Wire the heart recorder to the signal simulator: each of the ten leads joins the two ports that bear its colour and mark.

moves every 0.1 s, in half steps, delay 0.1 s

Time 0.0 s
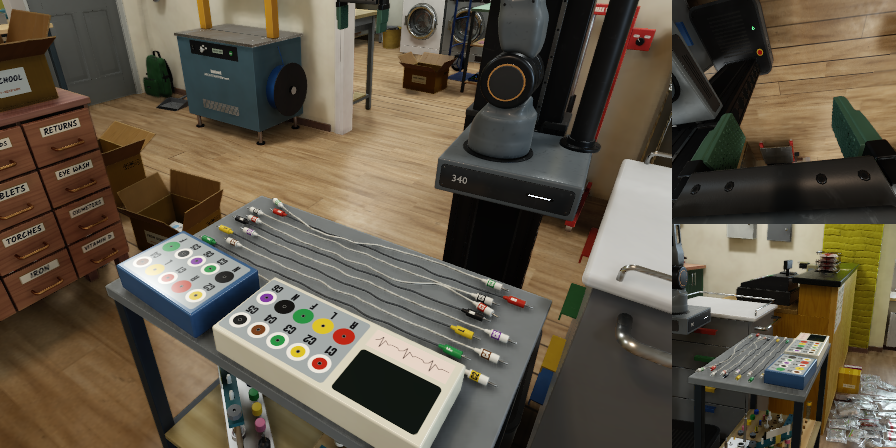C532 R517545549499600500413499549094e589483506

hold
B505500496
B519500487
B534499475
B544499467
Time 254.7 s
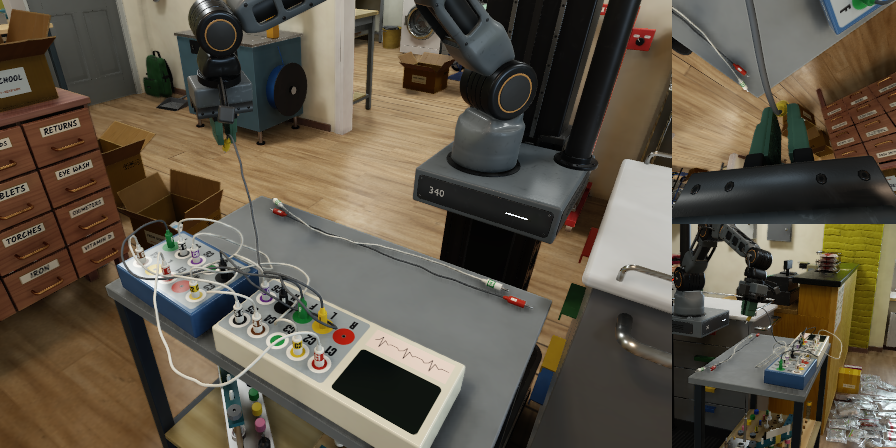C532 R450576445492598516410500457011e531505465

R470494460474524491500
R471498462473526492500
R471500462473524492500
R470502460472524495500
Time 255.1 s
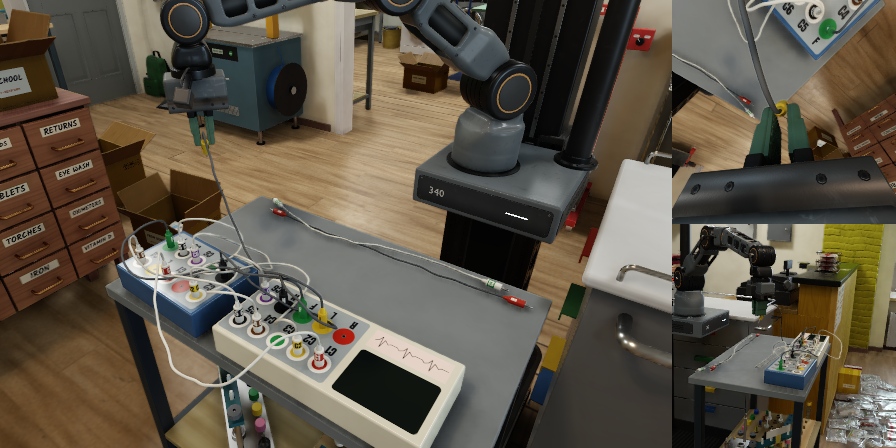C532 R443574437501600497403500474011e523514464

R471504459473524497500
R473504461472524498500
R474506462472524498500
R474508462471526501500
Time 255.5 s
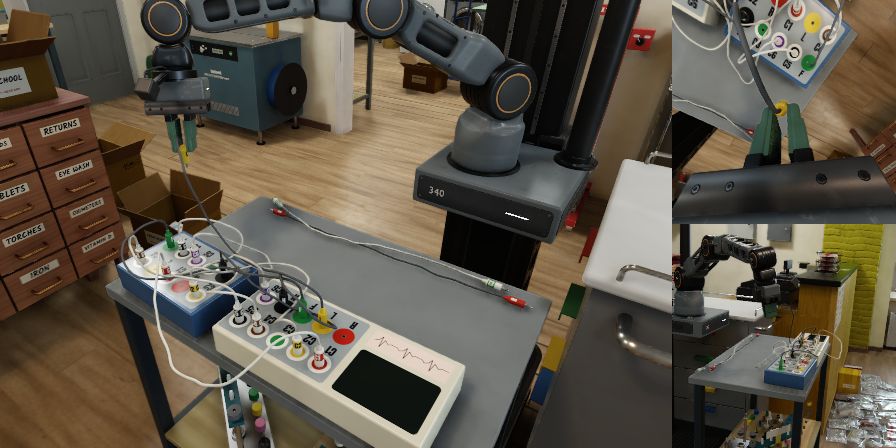C532 R437575428502597477400500492011e517523464

R474514459472526502500
R474522455477528502500
R473532451482530503500
R476548451488532504500
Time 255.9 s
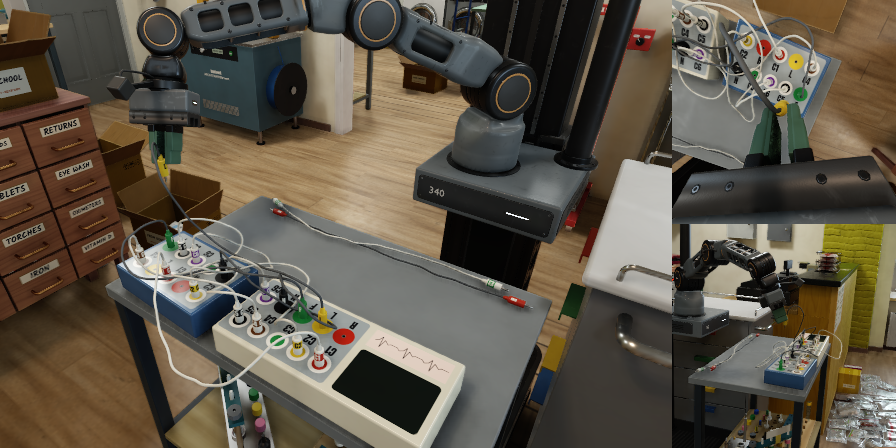C532 R431578419495591458401500512011e515528464

R481566455495534503500
R485584464498528501500
R490598475500516500500
R494596487
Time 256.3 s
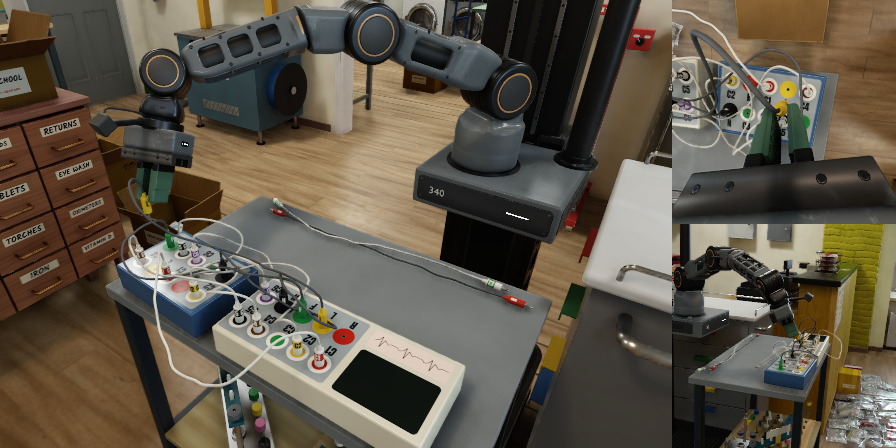C532 R427591409484588455406500534011e514533459

R495582489
R497556492
R500526497
hold
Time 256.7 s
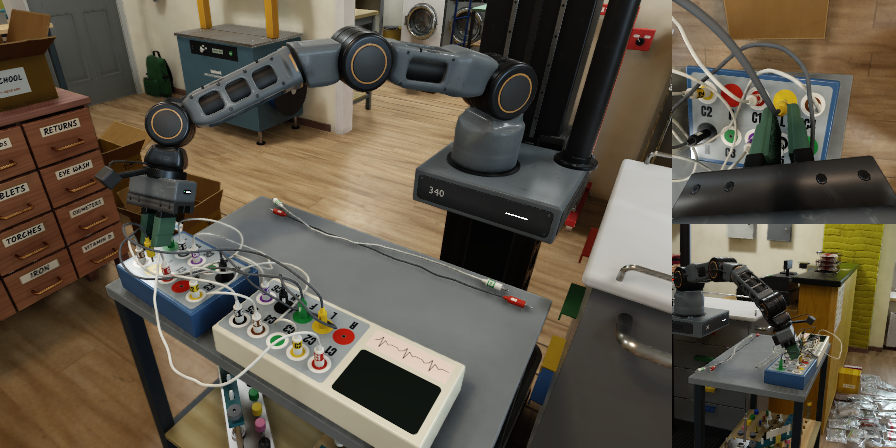C532 R426609407483588456407500537011e511543457

R500498500
hold
hold
hold
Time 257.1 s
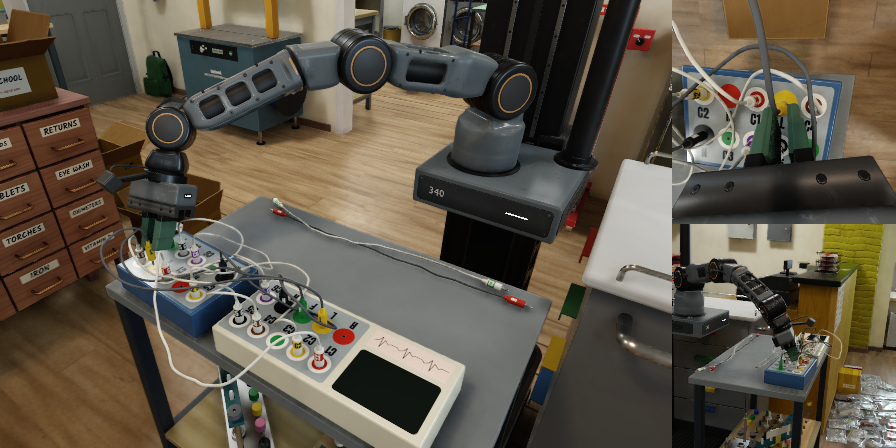C532 R426609407483588456407500537011e511543457

hold
hold
hold
hold
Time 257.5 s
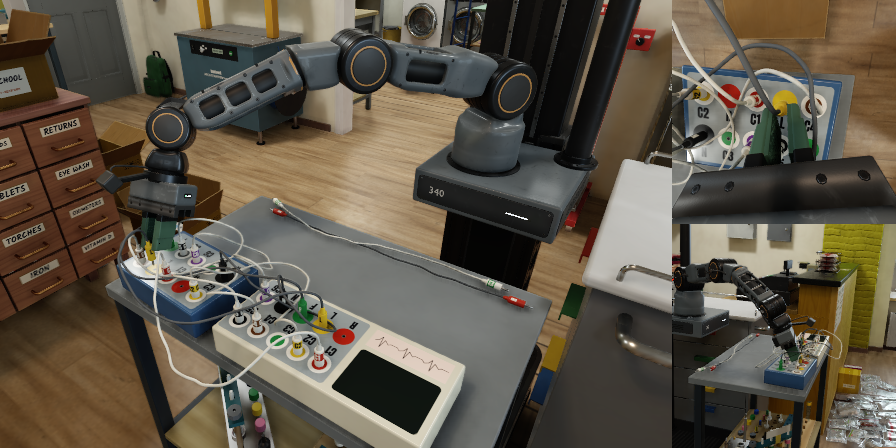C532 R426609407483588456407500537011e511543457

hold
hold
hold
hold
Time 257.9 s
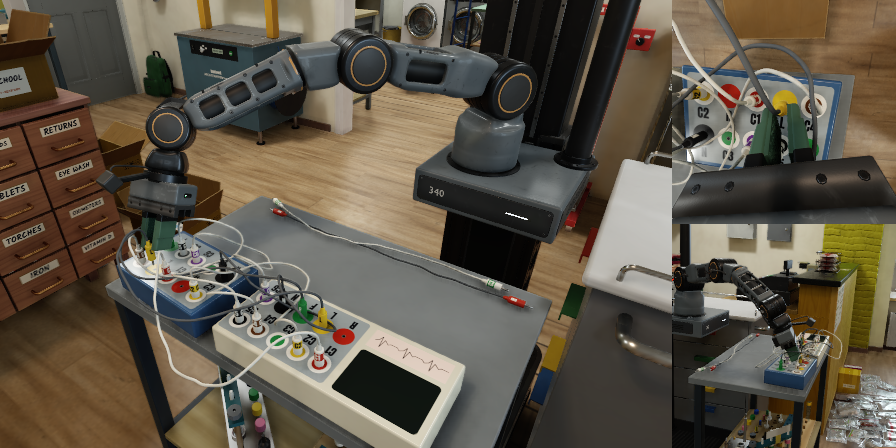C532 R426609407483588456407500537011e511543457

R502504499
R502508499
R502512499
R500512500
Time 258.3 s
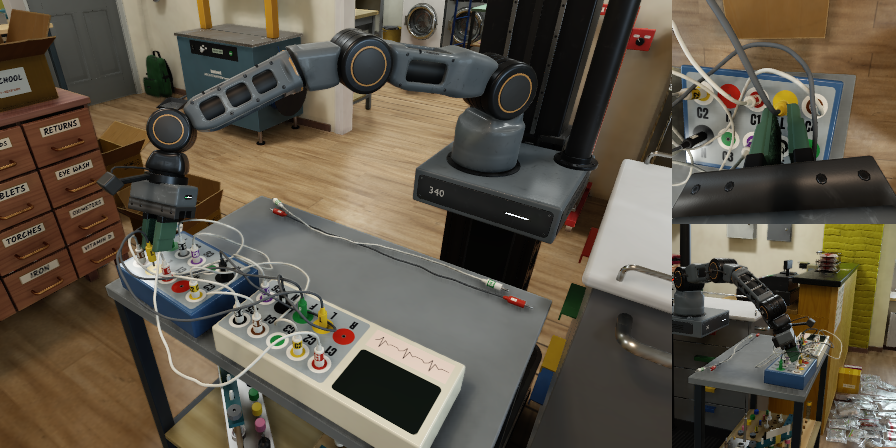C532 R426610407483588456407500537011e511544457

R500514500
R500514500
R500516500
R500522500
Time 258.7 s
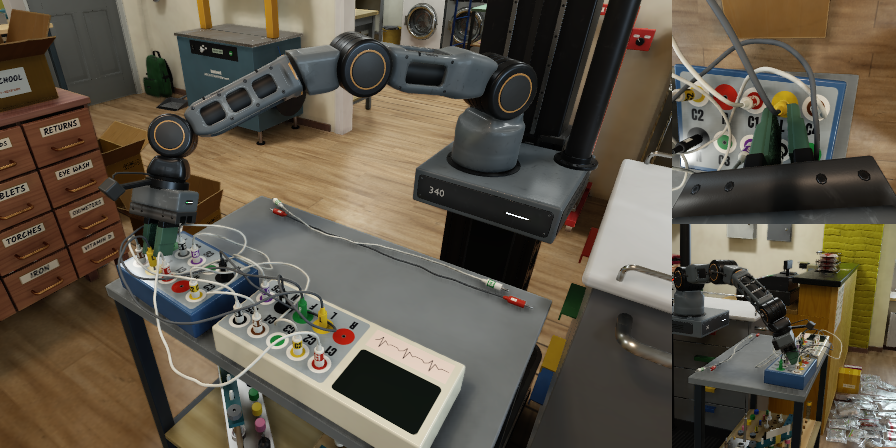C532 R426612407482588456407500537011e511545457

R500522500
hold
hold
hold
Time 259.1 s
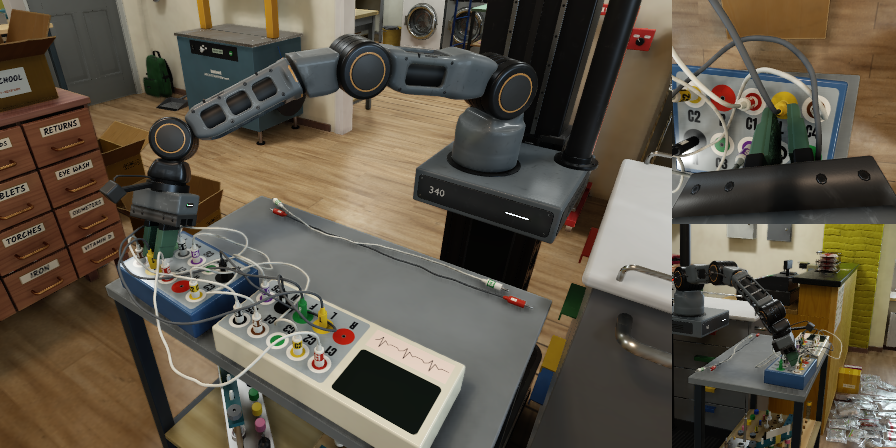C532 R426614407482588455407500537011e511546457

R504522502503500498500
R507532503505500497500
R508542501505500494500
R509552503506500491500
R512562504508500490500
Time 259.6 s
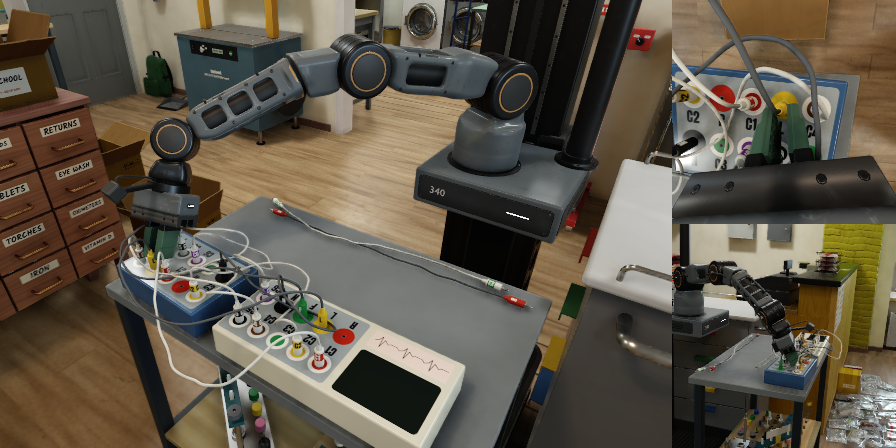C532 R426614407482587455407499537011e511546457

R514566502509500489500
R515560504
R514554502509498491500
R508526501507498495500
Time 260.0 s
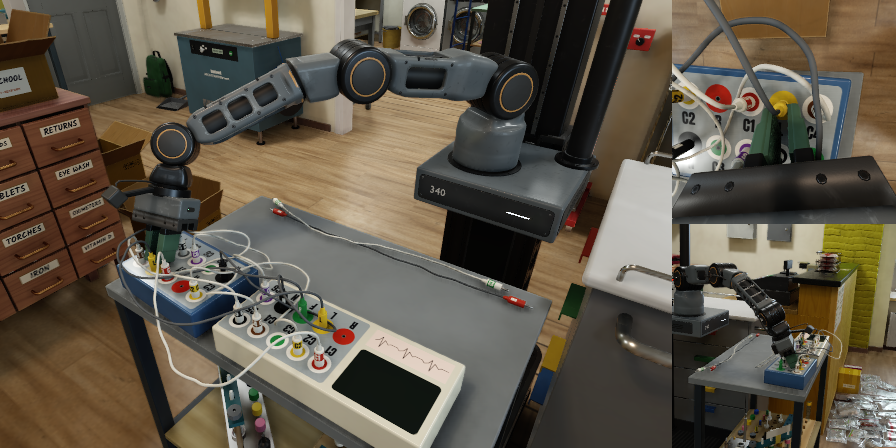C532 R426616407482588455407500538012e510548457

R502500499503498498500
R502494499502498499500
hold
hold
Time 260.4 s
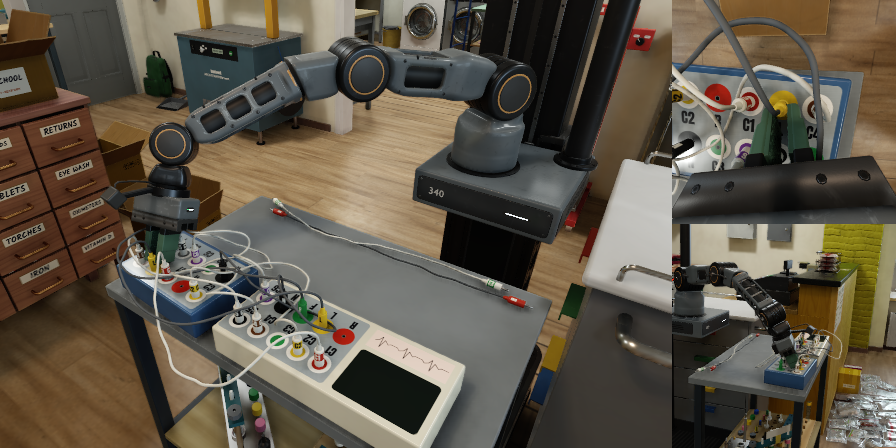C532 R426616407483589457407500537011e511547457

R500494500
hold
R500498500500500500500
hold
hold
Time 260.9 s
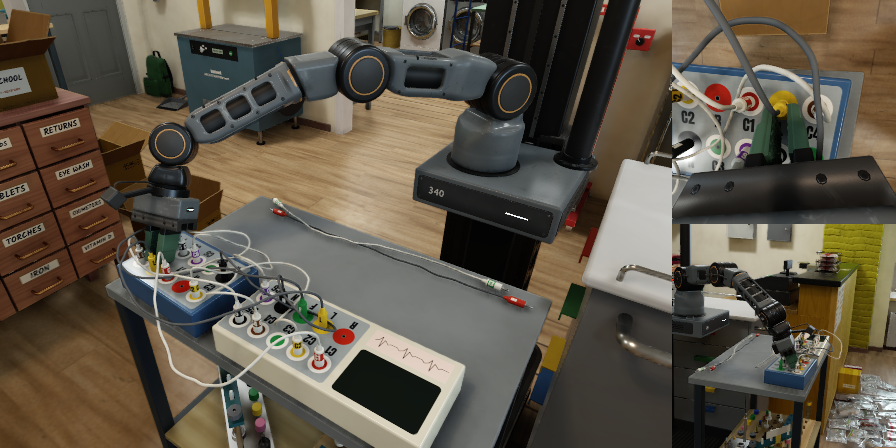C532 R426616407483589457407500537011e511547457

hold
R500500500
hold
hold
hold
R500500500500500500510
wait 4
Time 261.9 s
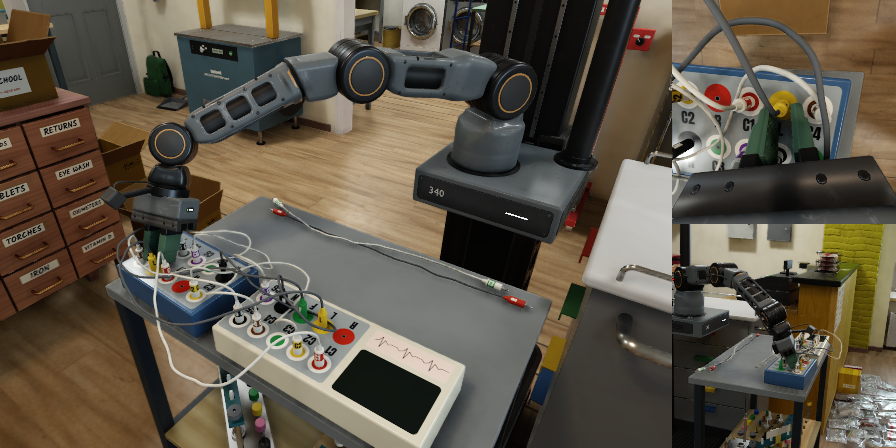C532 R426616407483589457407500537021e511547457

R505474507498500501500
R509434516
R510402525
R512396528
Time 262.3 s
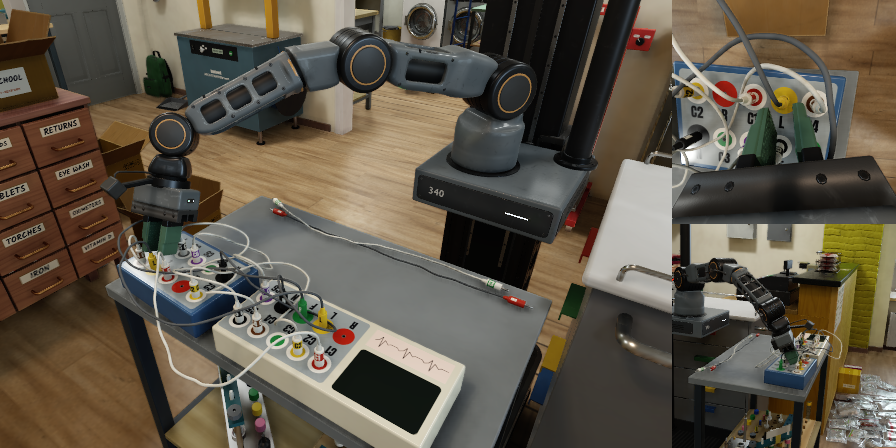C532 R426612408483588456407500537021e512541458

R516402537504496499500
R523410550509492496500
R526434558517486493500
R527468559526478492500
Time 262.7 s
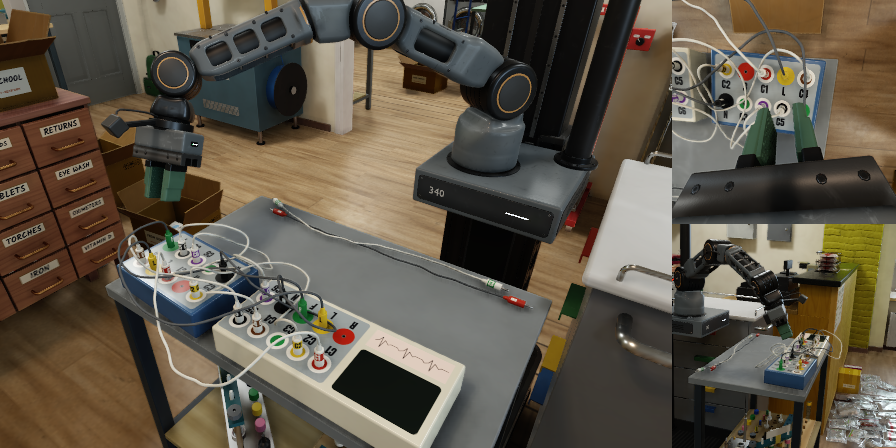C532 R430588417484590459406500535021e517525462

R528494558530476491500
R527506557530476491500
R527514552530476494500
R525520551531476495500
